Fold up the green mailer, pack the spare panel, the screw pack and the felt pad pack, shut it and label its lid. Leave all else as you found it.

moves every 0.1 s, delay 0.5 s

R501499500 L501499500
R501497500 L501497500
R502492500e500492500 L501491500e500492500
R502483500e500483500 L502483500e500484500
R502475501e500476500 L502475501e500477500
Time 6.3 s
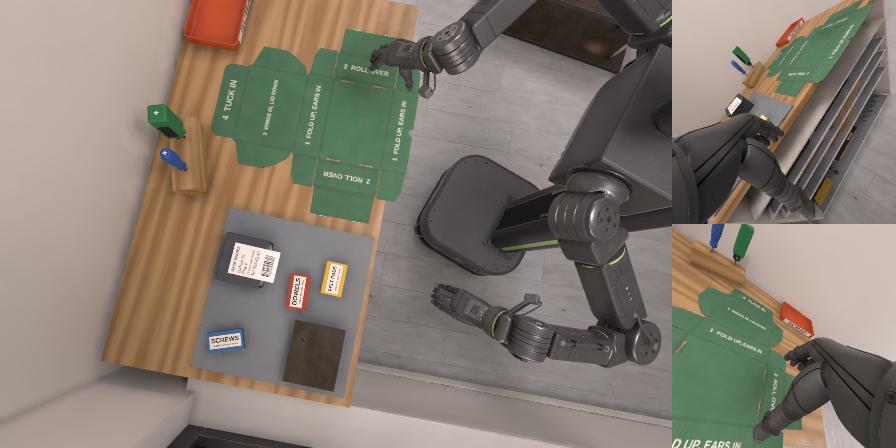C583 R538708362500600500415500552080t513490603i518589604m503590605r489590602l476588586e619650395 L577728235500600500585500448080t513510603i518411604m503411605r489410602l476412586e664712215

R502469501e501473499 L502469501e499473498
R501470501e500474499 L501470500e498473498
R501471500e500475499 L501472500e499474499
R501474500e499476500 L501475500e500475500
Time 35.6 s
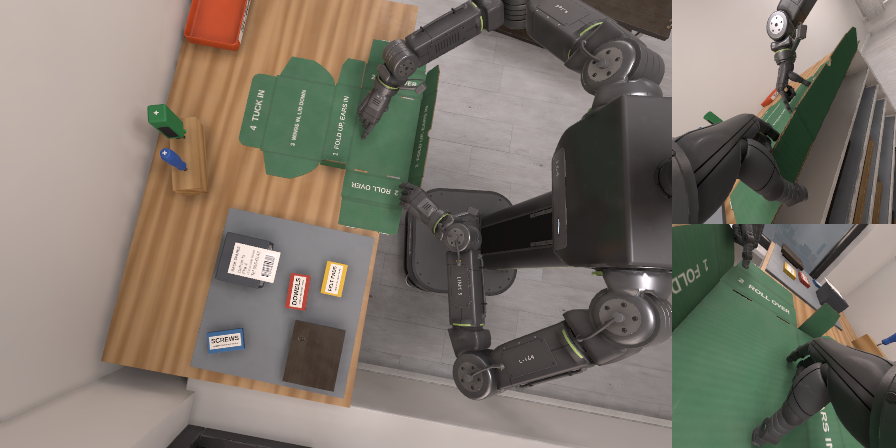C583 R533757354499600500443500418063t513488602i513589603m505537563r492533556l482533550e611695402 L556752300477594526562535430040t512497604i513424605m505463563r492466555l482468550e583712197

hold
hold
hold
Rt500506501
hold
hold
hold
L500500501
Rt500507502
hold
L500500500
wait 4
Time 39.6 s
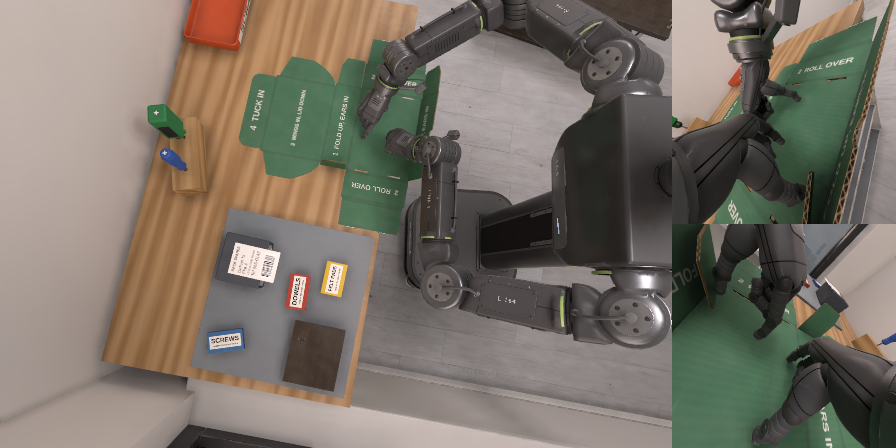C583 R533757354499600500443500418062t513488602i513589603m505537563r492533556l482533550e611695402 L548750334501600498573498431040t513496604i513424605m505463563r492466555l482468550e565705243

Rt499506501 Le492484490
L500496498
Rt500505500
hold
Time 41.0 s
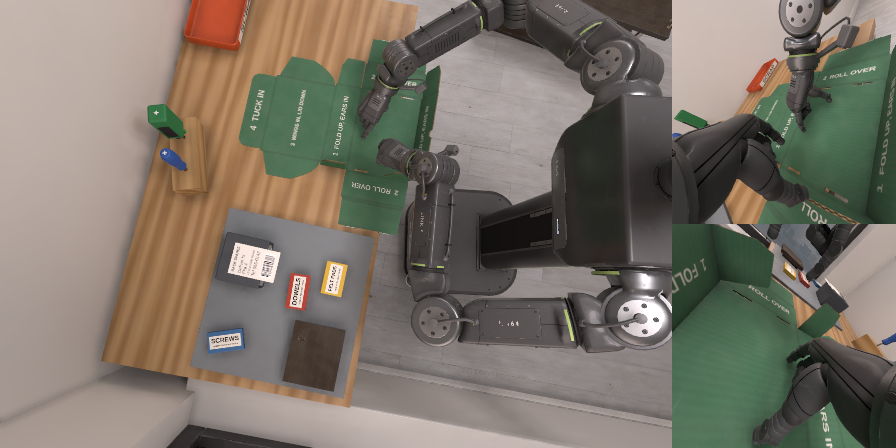C583 R533757354499600500443500418062t513488602i513589603m505537563r492533556l482533550e611695402 L541732321499600501570502429040t513497604i513424605m505463563r492466555l482468550e556691228

Lm500484500r500474501
Rt500506501 Lr501490499l499485495
Ll499493497
Lm500498500
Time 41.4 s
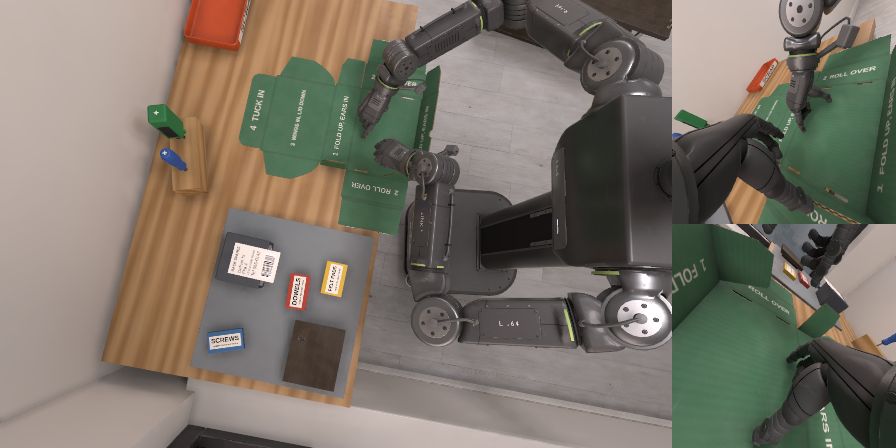C583 R533757354499600500443499418062t513488602i513588604m505537563r492533556l482533550e611695402 L541732321499600501570502429071t513508604i517413605m503436603r490450597l482459583e556691228

Ll500498499
hold
Rt499505501
hold
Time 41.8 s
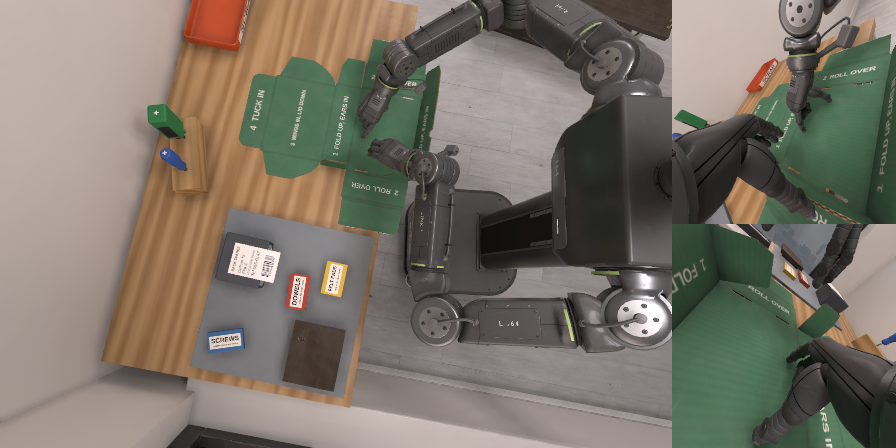C583 R533757354499600500443500418062t513488602i513588604m505537563r492533556l482533550e611695402 L541732321499600501570502429080t513510603i517411604m503412605r489412603l477417588e556691228

hold
hold
Rt499506501
hold
hold
hold
hold
hold
hold
hold
hold
hold
hold
hold
hold
hold
hold
hold
hold
Ri501487503
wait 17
Re503508496
Re507518491
Re511527485
Re512532481
Re512533477
Rt499507502i501487504e512534474 Li500503501m500501500r500501500
R504499503500501500500t499515504i500486503e512524482 Lt500499501r500504500l500502501
R507481506500503500500t500514503i500490502e512507497 Lt500489503i500507502m500503500
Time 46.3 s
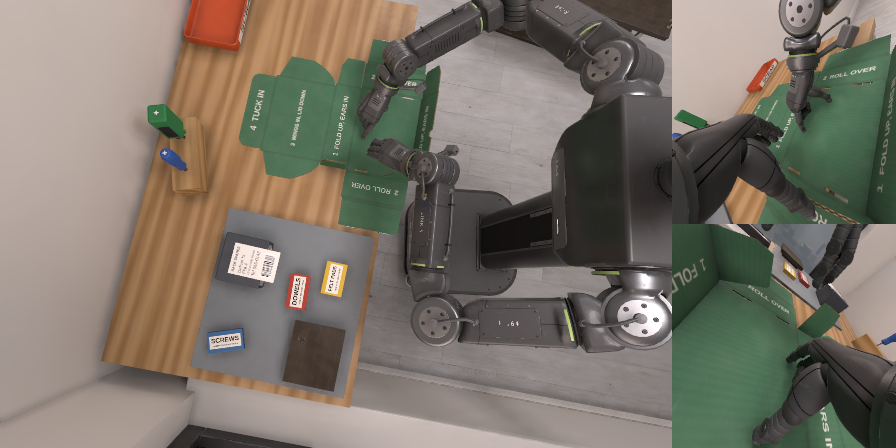C583 R533757354499600500443500418062t513488602i513588604m505537563r492533556l482533550e611697401 L541732321499600501570502429080t513511603i518411604m503410605r490410602l476412586e556691228

R513467514498508502500i500493501 Lt500498501i500501501r500502500
R522460523497513504500t501504500i500499499 Lt500492502i500505501r500501500
R530462531496517505500t500502499i500499499 L506503505t500502500i500498500m500502500
R532465534495519506500t500499500i500499500e552472521 L510509514501501500500l500501501
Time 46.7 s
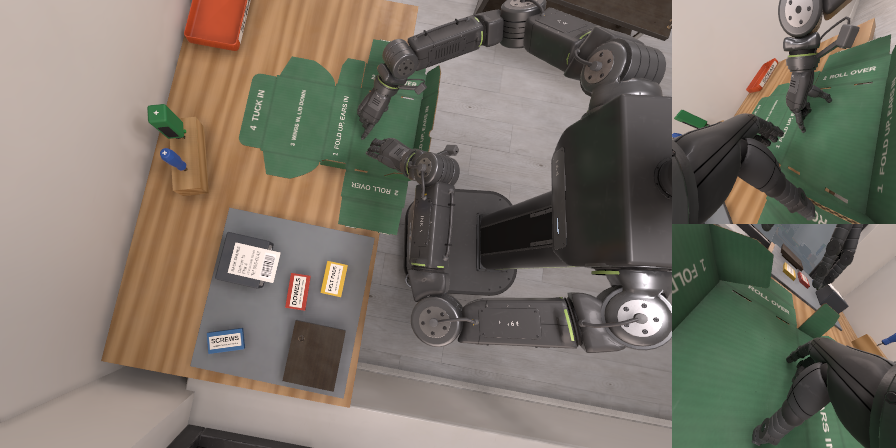C583 R533757354499600500443499418062t513488602i513588604m505537563r492533556l482533550e615707394 L541732321499600501570502429080t513511603i517411604m503410605r490410603l476412586e556691228

R532467535494520506500t501517499i501483500m500500498r500501498l500500499e555476513 L511518521
R532469534494520506500t500501500i500499500m500499500r500501500l500499500e556483503 L510525521500501500500
R538474529494517506500t500512500i500488500m500500499r500500499l500500499e560494491 L508530515
R546482521495513507500t499493500i499507500m500500501r500500501l500500501 L506533508t500501500
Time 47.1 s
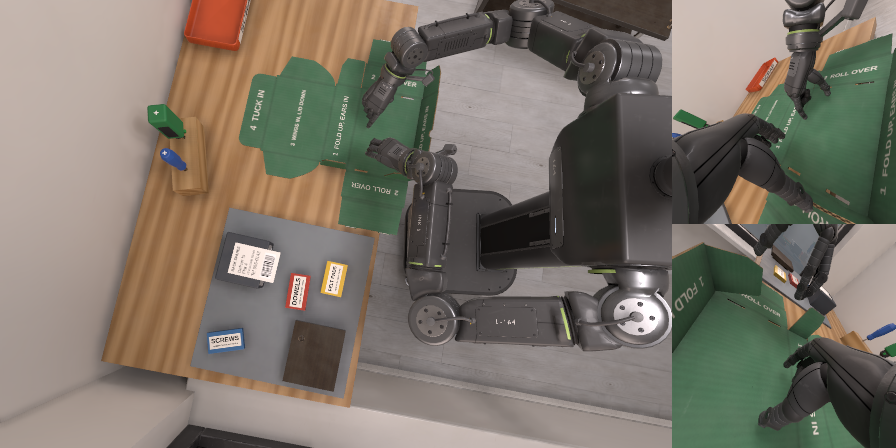C583 R537749359498600498437497423043t513502605i513578606m505537563r492533556l482533550e623707397 L540732321499600501570501429078t513505605i517416606m503413605r490413603l476414587e555691228

R554490515496509508500e567513461 L503535503l500499500
R558495510496506508500i500508499e566513452 L503536501
R557501507496505508500 L502531501
R554508506496504508500 L501523500
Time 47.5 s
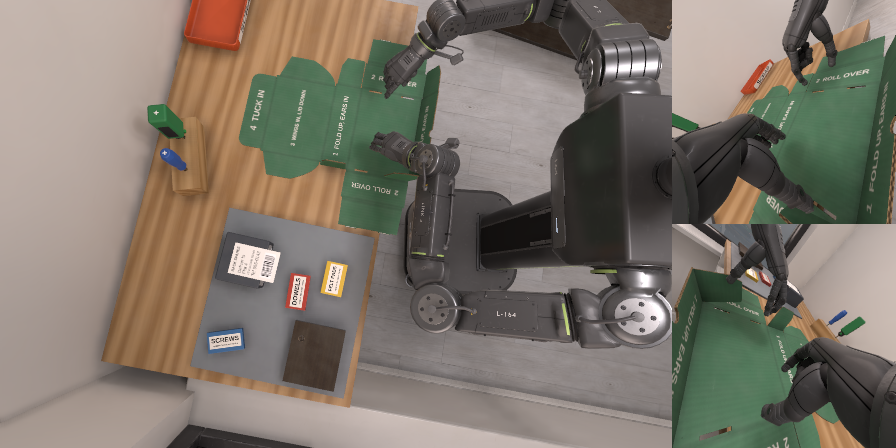C583 R548737371489599492421486441029t513510605i513568606m505537561r492534555l482533550e642698402 L544738328499600501570501428078t513506605i517416606m503414605r490414603l476415587e557694234

R535521507497503506500 L500516499
R509535507 L500513499
R488545507499501501500 L500510499
R478549507
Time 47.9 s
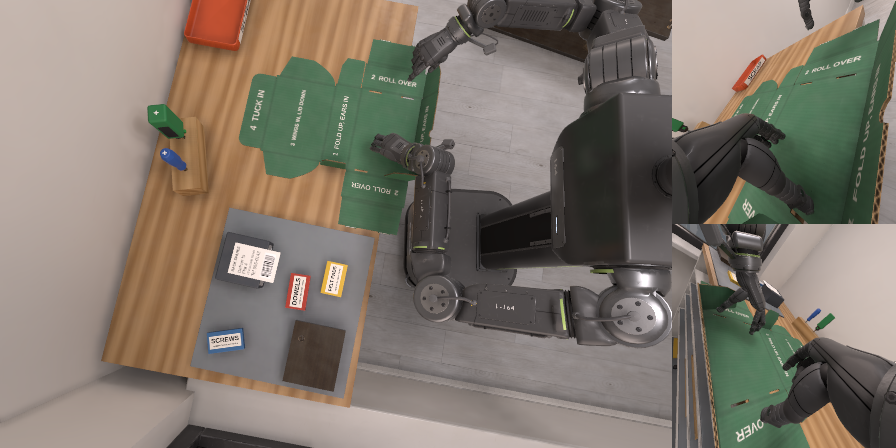C583 R564732377478597488416475452038t512505605i512574606m505537562r492534556l482533550e666701391 L545750330499600501570501428079t513507604i517416606m503414605r490414603l477416588e561700237

R480539506
R488522503
Lt501498501i501497499
Lt501497501m501499502
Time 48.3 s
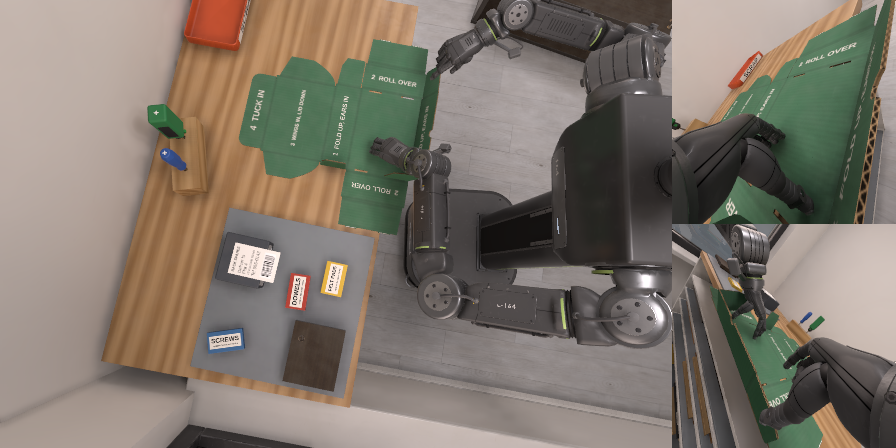C583 R577738380470594485416466457040t512503605i513576605m505537562r492534556l482533551e679704376 L545756330499600501569502428079t513507604i517416606m503414605r490414603l477416588e563703238

R500500500 Li501497498m501498502
Lt501497501i500496498
Lt501498501i500495498r500499500
R493497503501500499500 Lt500495501i500498499m500501501r500500499
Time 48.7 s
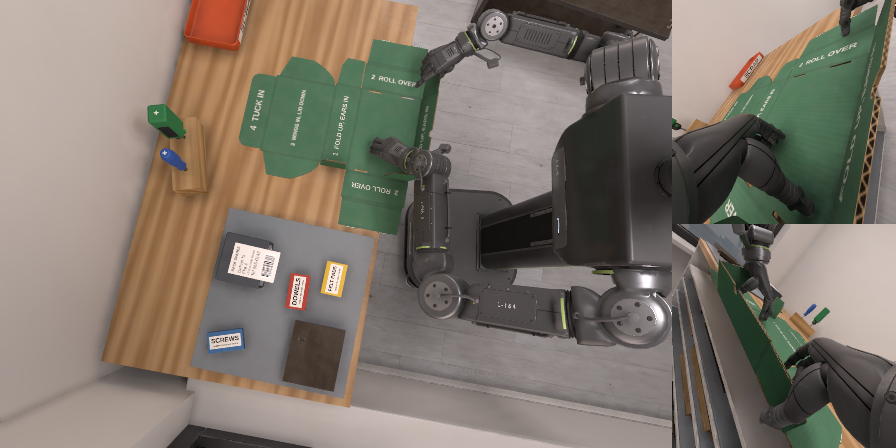C583 R571752382469594484416465458040t512503605i513576605m505537562r492534556l482533551e671710377 L545757331498600502569503428080t512509604i517416606m503415604r490414603l477416588e563703238

R483493508502500497500 Lt500491502i500502500m500502500
R471489508503501495500 Lt500488503i500504501m500503501
R462487503503502493500 Lt501491502i500501500m501502501
R459487493504503492500 Lt501493502i500499500
R459488484504503492500 Lt501495501m501501501
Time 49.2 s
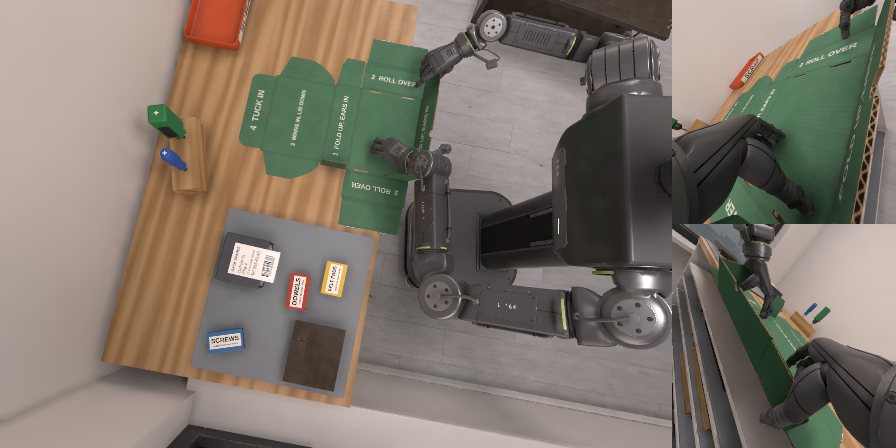C583 R571753382469594484416466458040t512503605i513576605m505537562r492534556l482533551e671710377 L545757331498600502570503428080t512508604i518416606m503415605r490414603l477416588e563703238

R464490475504503492500 Lt501496501i500498499
R469492468504503492500t501500499 Lm501500501
R478496461504503492500
R486500457504503492500 Lt501496501i500498499
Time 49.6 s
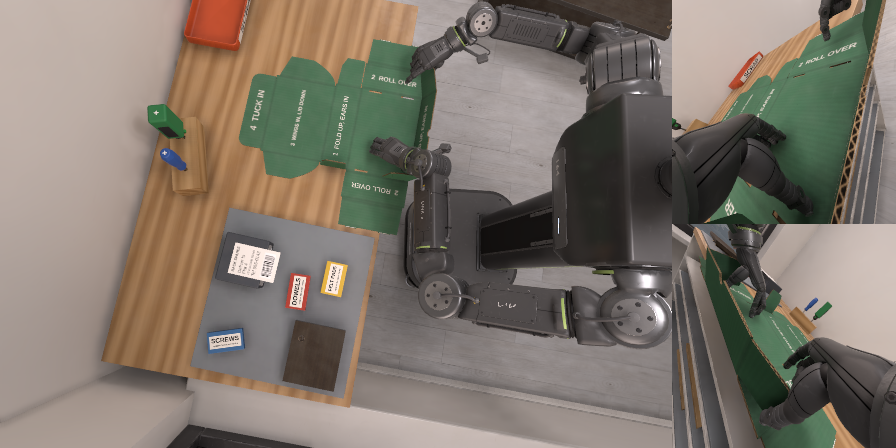C583 R563750384474596487414471457040t512503605i513576605m505537562r492534556l482533551e663710384 L545757331498600502570502428078t512508604i517418606m503415604r490414602l477416588e563703238

R496504456503503492500 Lt500497501i500497499
R505508457503503492500t501502500
R514512461503503492500t501502501
R522515465503503492500
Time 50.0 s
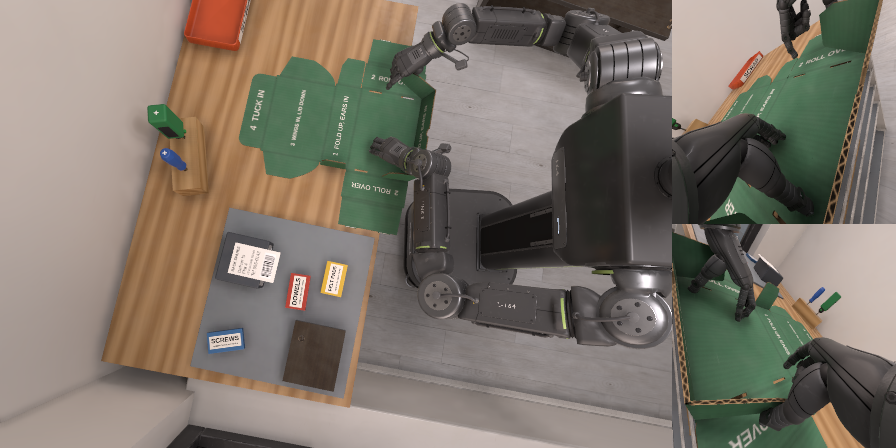C583 R550747377484599493410483459041t512502605i513576605m505537562r492534556l482533551e650710391 L545757331498600502570502428079t512508604i517418606m503415604r490414602l477416588e563703238

R521513475502502493500e508510486 Lt500494502i500499500
R513508487 Lt500493502m500501501
R501496502500500499500
R489483517499499501500 Lt501491502i500502500
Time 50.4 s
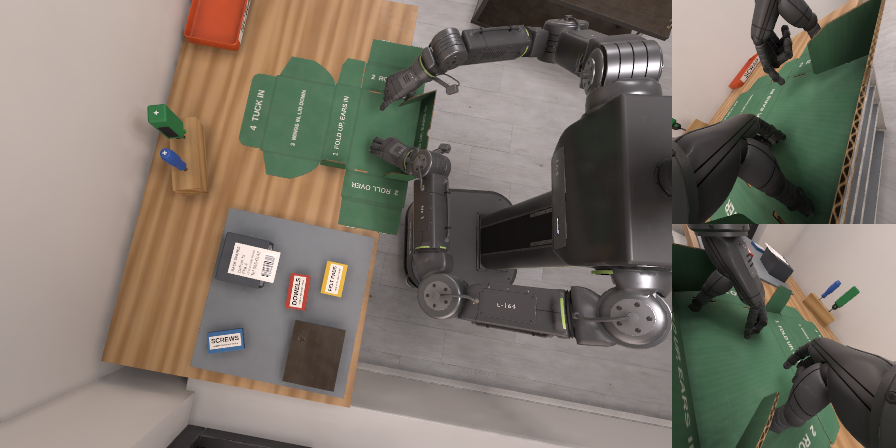C583 R548748362494600498408494462041t512502604i513576605m505537562r492534556l482533551e642715388 L545757331498600502570503428079t512509604i517418606m503415604r490414602l477416588e563703238

R486471527499498502500t500499500e489480526 Lt501490502
R489464531499498503500e492470534 Lm501502501
R498460531499498503500 Lt501491502
R506458529499498502500t500499500e507467529 Lt500493502i500501500m500501501
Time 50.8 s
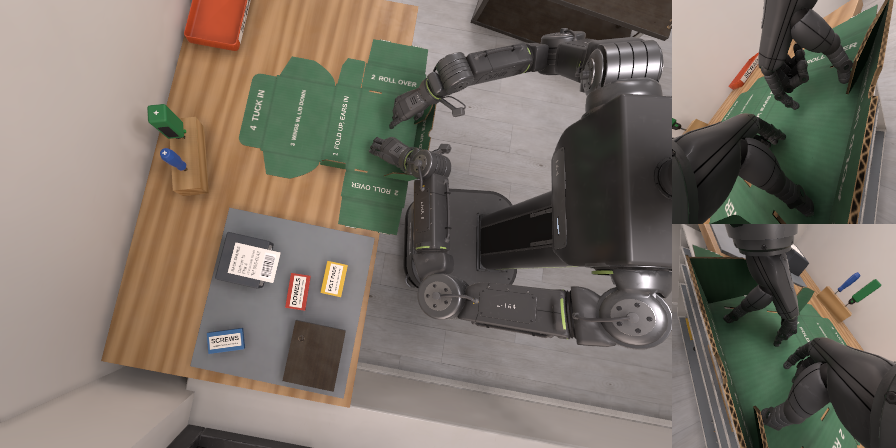C583 R554752352502600501407503465039t513504605i513576605m505537562r492534556l482533551e644718383 L545757331498600502570503428079t512508604i518417606m503415604r490414602l477416588e563703238

R500467530497497505500e510468524 L501509498500500503500t500494501i500499500
R485482532494495511500e506480515 L502508498501500508500t500495501
R471495536492494516500 L503508498502500513500t500496501m500500501
R465501538490494519500 L503508497503500515500
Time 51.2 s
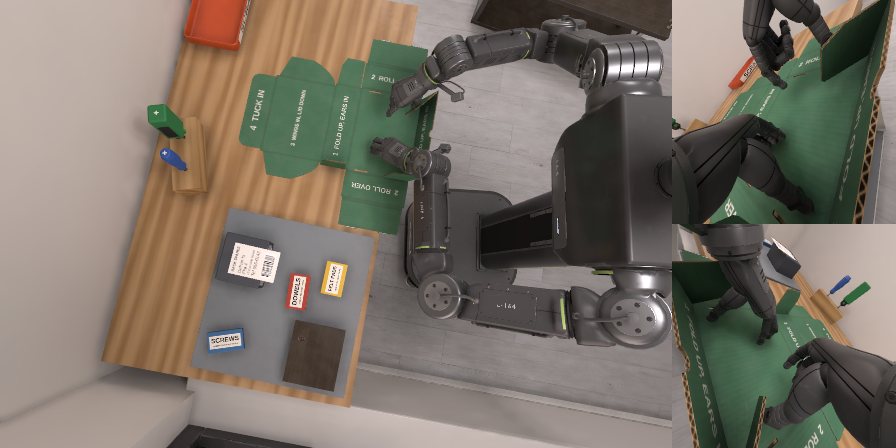C583 R551745359501600500407501463039t513504605i513576605m505537562r492534556l482533551e641713390 L545757331498600501569502428079t512508604i518417606m503415604r490414602l477416588e563703238

R464502539490494520500 L503508497504500516500t501496501i500499500
R464503538490495520500 L502509497504500516500
R464504538490495520500 L501509497503500512500t501497501e507508498
R463504538490494519500 L500509498501500507500
